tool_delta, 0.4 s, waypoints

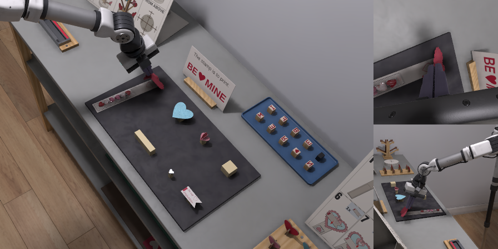R -32 976 869, 31 93 18, 78 -36 51, 1. Base. Camera 1040, 7 82 57, 100 -9 0

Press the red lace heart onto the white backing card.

R500482509518501500503 B500500500
